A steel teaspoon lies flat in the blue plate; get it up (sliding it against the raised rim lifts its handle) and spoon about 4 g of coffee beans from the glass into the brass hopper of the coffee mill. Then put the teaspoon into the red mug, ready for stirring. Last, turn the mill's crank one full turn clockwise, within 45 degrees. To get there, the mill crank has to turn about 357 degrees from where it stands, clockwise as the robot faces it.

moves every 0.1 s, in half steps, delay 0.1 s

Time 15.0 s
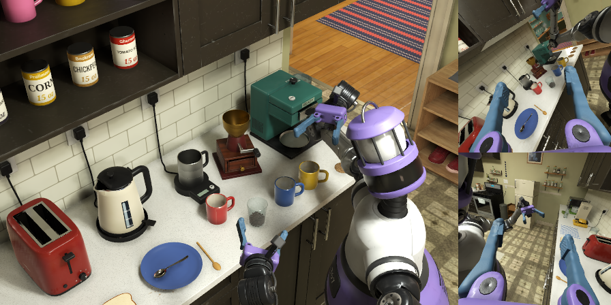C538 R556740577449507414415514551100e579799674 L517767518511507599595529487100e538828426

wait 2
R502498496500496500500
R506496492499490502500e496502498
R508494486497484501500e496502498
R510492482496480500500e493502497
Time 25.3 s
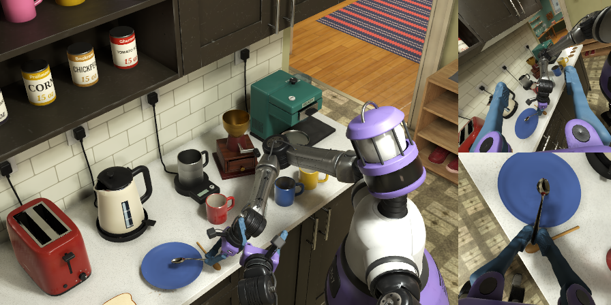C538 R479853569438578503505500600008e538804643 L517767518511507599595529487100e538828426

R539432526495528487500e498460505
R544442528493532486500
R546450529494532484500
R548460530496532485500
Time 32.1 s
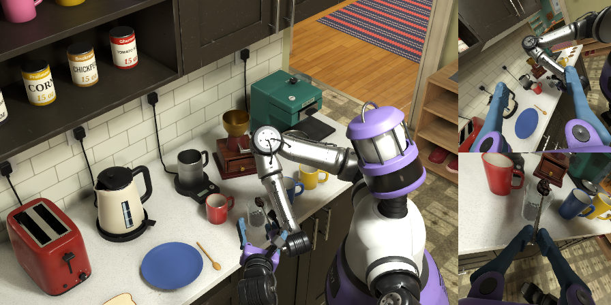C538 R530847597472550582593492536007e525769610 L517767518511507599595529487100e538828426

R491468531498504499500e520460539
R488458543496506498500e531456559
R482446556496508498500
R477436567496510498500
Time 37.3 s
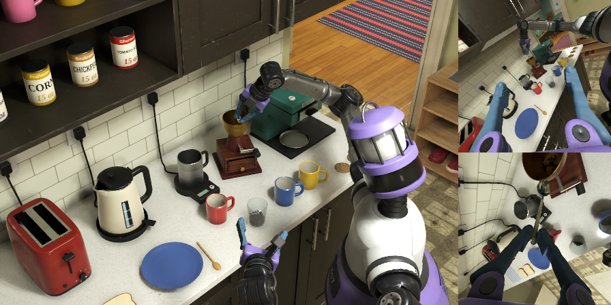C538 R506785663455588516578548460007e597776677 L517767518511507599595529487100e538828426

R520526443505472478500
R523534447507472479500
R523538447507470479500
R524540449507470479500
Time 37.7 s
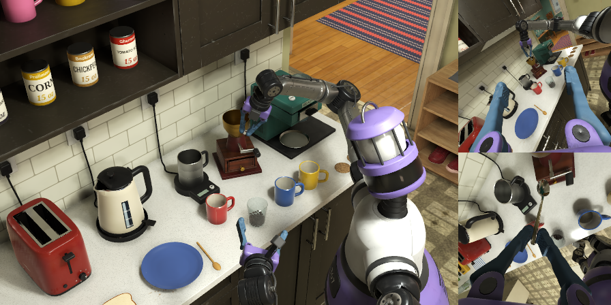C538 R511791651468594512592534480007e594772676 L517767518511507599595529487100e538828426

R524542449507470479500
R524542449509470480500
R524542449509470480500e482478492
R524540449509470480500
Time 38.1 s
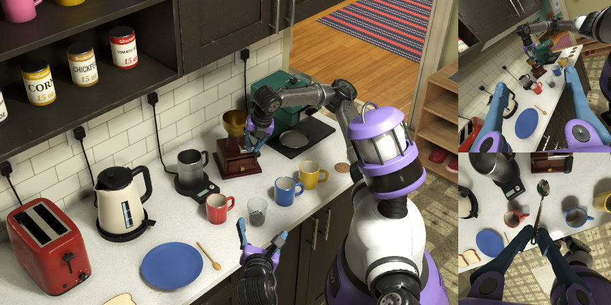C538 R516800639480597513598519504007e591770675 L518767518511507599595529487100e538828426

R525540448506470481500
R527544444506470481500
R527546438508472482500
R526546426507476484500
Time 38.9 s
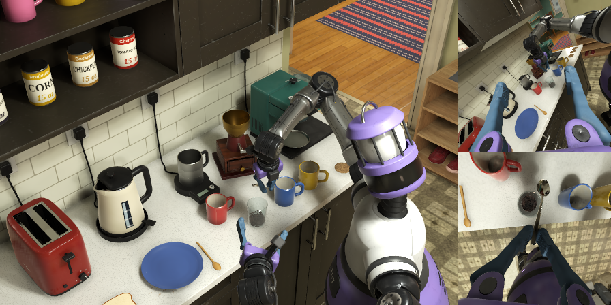C538 R527819610500598520591492542007e572757665 L517767518511507599595529487100e538828426

R507512459
R503504479
R501500494500500500500
hold
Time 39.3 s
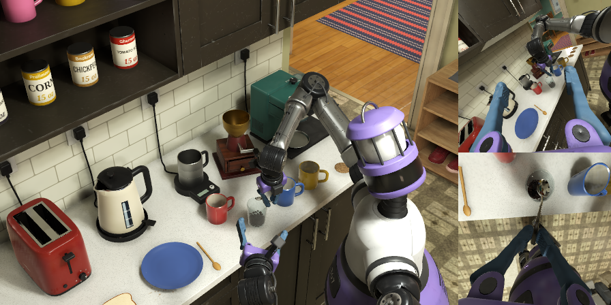C538 R529822600500598519590492542007e565755660 L517767518511507599595529487100e538828426

hold
R498496505485500495500
R495492511472500490500
R494492515467500486500
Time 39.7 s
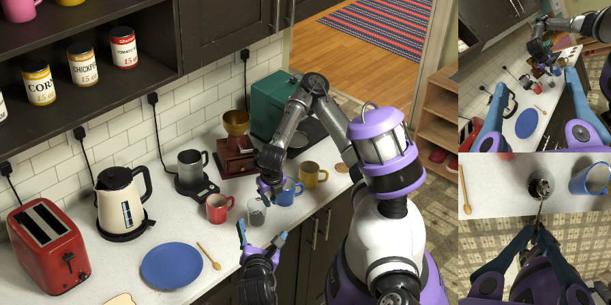C538 R529822600501599515590492543007e566756662 L517767518511507599595529487100e538828426

R493492512467498486500
R493498512466500487500e534536528
R493504516466500487500e533536525
R493514521467500486500e528536521
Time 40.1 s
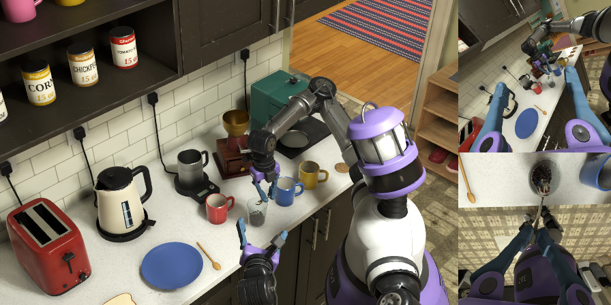C538 R527821603512599489589494545007e574765669 L517767518511507599595529487100e538828426

R490524522467500486500
R490532522473500488500
R491538520480500491500
R494538515487500494500
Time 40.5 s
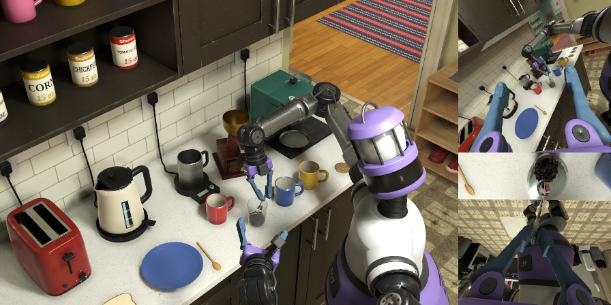C538 R526826608522591466589496546007e579773673 L517767518511507599595529487100e538828426

R496534509
R498530505
R498528505505500502500
R498524504516500507500
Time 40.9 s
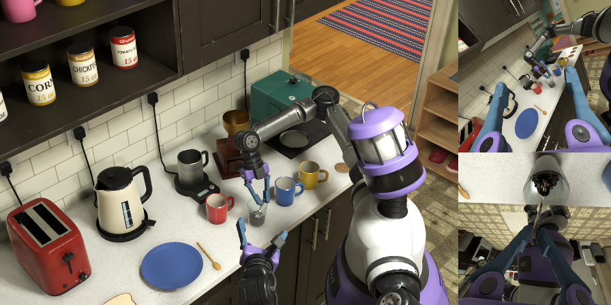C538 R525833610525588460589496546007e579776674 L517767518511507599595529487100e538828426

R501520498527500512500e490482493
R503510493532500516500
R505500489535500515500
R506496485535500515500
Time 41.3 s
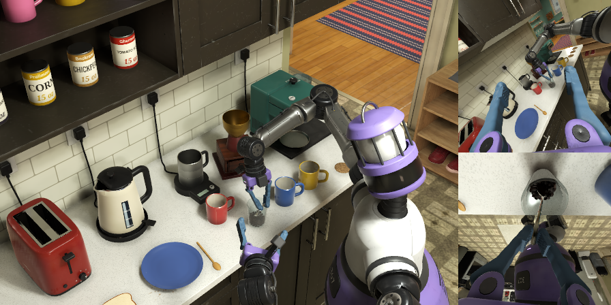C538 R525838610517596477589495546007e577774673 L517767518511507599595529487100e538828426

R508496482535500515500
R509498480533500514500
R509500480533500514500
R508502482534500513500
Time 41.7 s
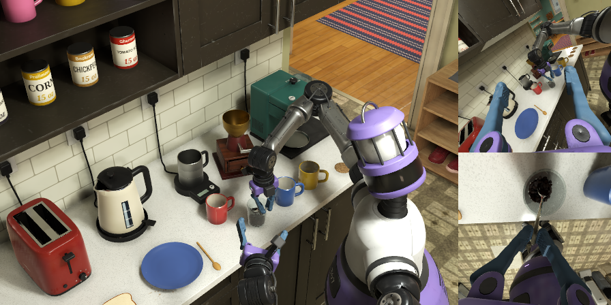C538 R526837606505600503590494544007e570767668 L518767518511507599595529487100e538828426

R507506484534500513500e442456448
R507510484533500514500
R507510484533500514500
R507512484533500514500
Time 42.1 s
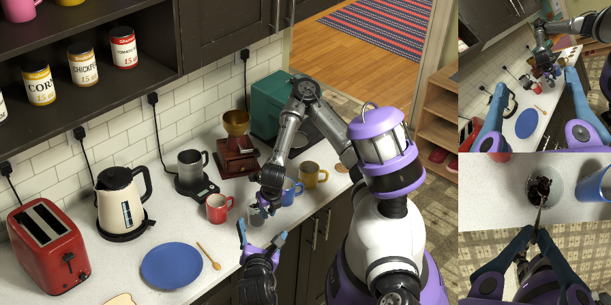C538 R528838602495596529590492542007e557758657 L517767518511507599595529487100e538828426

R506514485533500514500
R505518489533500514500
R504520491533500514500
R504520491533500514500
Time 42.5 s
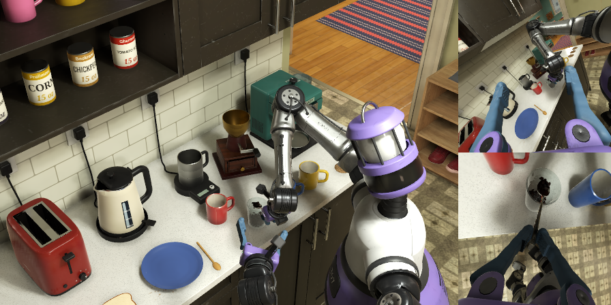C538 R529842599484584553591492540007e542754639 L518767518511507599595529487100e538828426

R503520493536500513500
R502514495536500513500e455518399
R502510496533500514500e465520406
R501506498529500513500
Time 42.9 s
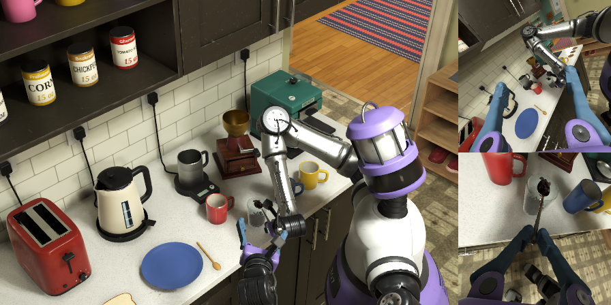C538 R530846598476565573592491538007e530758617 L517767518511507599595529487100e538828426

R501504498526500511500
R501502498515500506500
hold
R500500500
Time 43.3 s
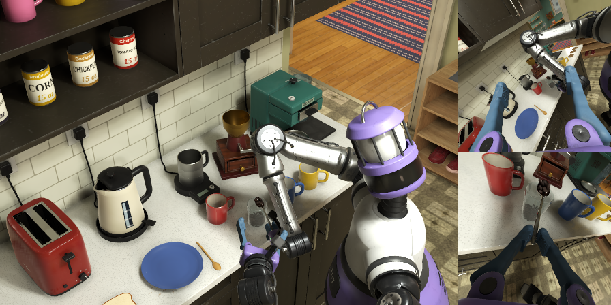C538 R530847597472548583593492536007e526762603 L517767518511507599595529487100e538828426

hold
hold
hold
hold
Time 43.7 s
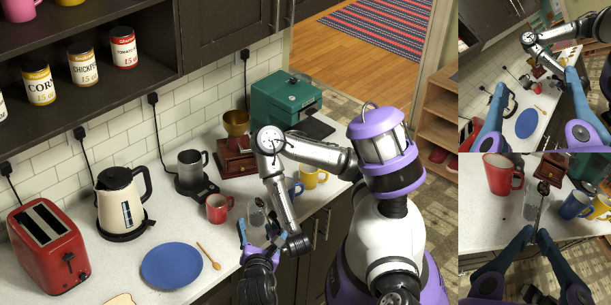C538 R530847597472548583593492536007e526762603 L517767518511507599595529487100e538828426

hold
hold
hold
hold
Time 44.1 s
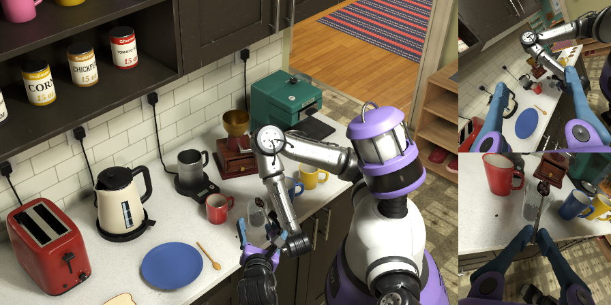C538 R530847597472548583593492536007e526762603 L517767518511507599595529487100e538828426

hold
R498492510
R494482519500502500500
R491470531498506499500
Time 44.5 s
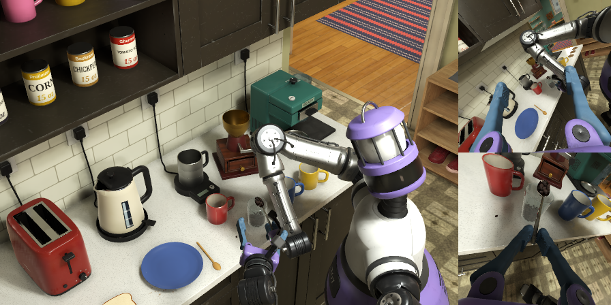C538 R530846598472548583593492536007e526762604 L517767518511507599595529487100e538828426

R486458542498508499500
R482446556496508498500
R477436567496510498500
R476434575496510498500
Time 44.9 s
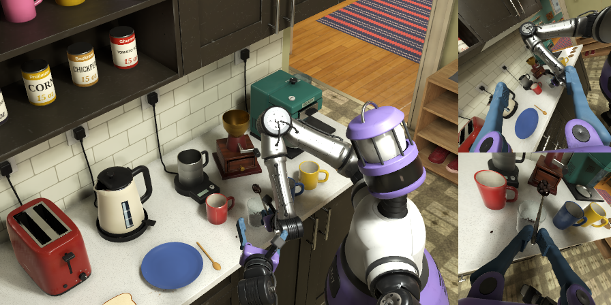C538 R527837607477551583595492532007e533752618 L517767518511507599595529487100e538828426

R474436578496512500500
R473440582496512500500
R471444586496512498500e577478573
R470450589498514499500e571486562
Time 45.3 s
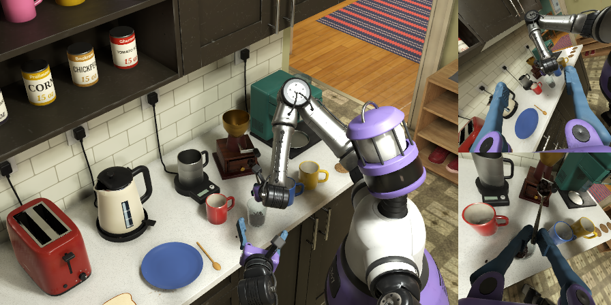C538 R521823625484555582597492523007e550743639 L518767518511507599595529487100e538828426

R468454589498514499500
R467458590498514499500e555514555
R468462593497514501500e546528555
R471470596497512501500e541534551
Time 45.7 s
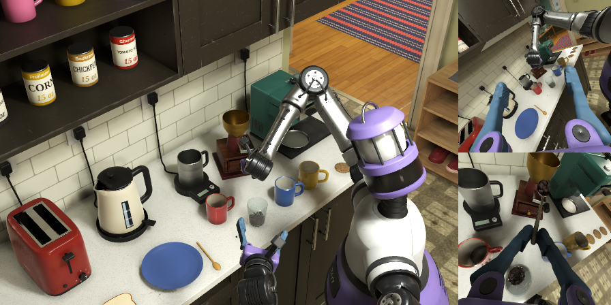C538 R514812645494558582599492513007e565743652 L518767518511507599595529487100e538828426

R472478595497510501500e534536543
R473488591496508500500e528546541
R476496585494506499500e524558541
R479498572491504505500e525556537
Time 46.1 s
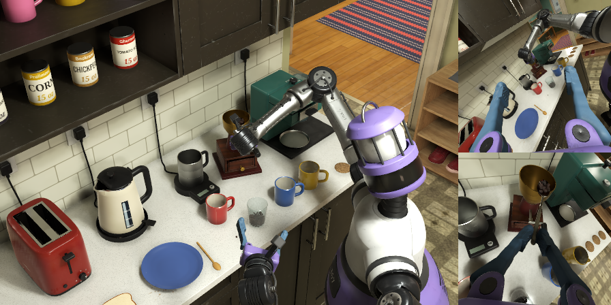C538 R508808665501561579600492505007e573752663 L518767518511507599595529487100e538828426

R484496552487502514500e529548533
R490492528483502523500e533548530
R493488510481504529500e536546527
R495486502480504531500e536540522
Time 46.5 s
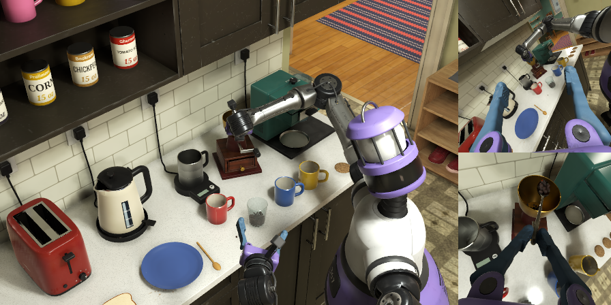C538 R505807677497569572600502503007e579763671 L517767518511507599595529487100e538828426

R496486500481504529500e536530518
R497486501481504529500e537524514
R496486500480504531500
R496486500480506531500
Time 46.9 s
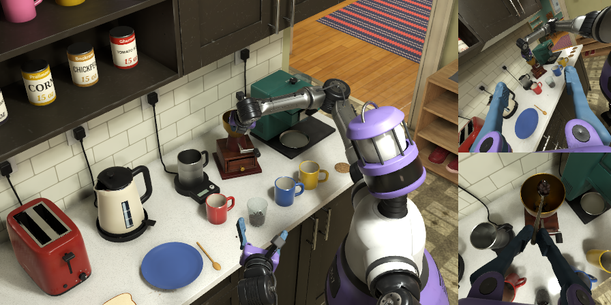C538 R504804678482577561597525498007e587771675 L517767518511507599595529487100e538828426

R497486503481508529500
R496484505479510528500
R496484505479512528500
R497486507481514529500
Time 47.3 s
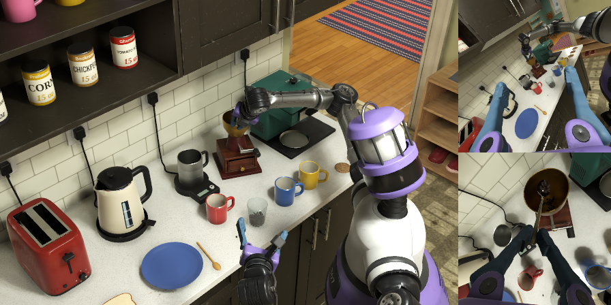C538 R503800678467580550588545486007e594776677 L517767518511507599595529487100e538828426

R497486507482516527500
R497484507480516526500
R495484507480514526500
R497484507480514526500
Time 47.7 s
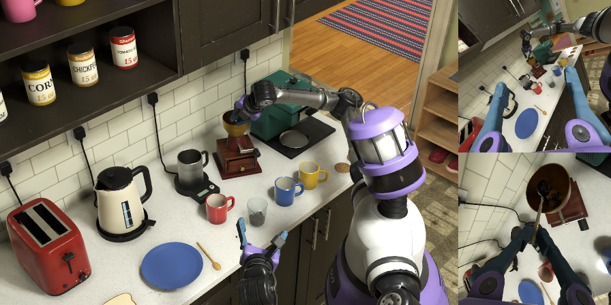C538 R502797680456579542575559469007e599781678 L517767518511507599595529487100e538828426

R497486507480514526500
R497486507482516527500
R497484507482516527500
R497484507482514525500
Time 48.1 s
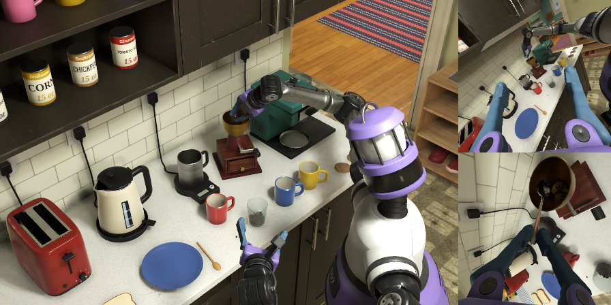C538 R502794681444575536557566451007e603786678 L518767518511507599595529487100e538828426

R497488507484510521500
R498494504490506513500
hold
hold
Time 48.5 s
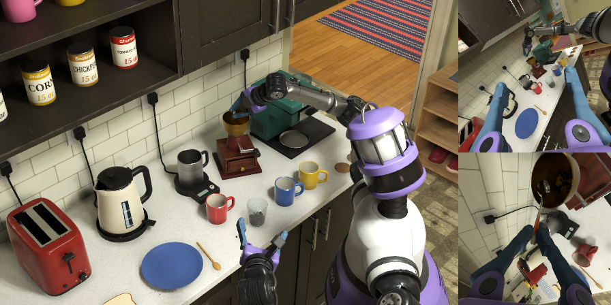C538 R501791683436569533542568440007e606790678 L518767518511507599595529487100e538828426

hold
hold
R505484485500490489500
R510468467501480478500
